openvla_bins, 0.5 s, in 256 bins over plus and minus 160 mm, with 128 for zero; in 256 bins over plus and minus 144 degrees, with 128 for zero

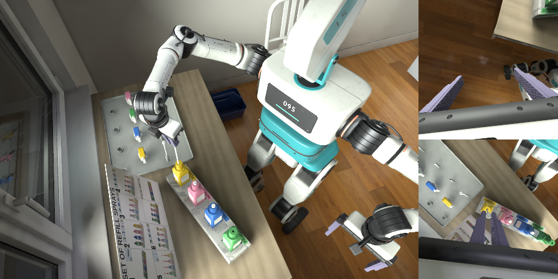R -126 6 988, 14 40 91, 83 45 -32, 13. L 426 333 867, 2 56 83, -66 -61 43, 128. Base. Camera 1168, -2 -56 -83

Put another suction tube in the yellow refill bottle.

129 137 142 128 128 128 0 128 128 128 128 128 128 255 128 128 128
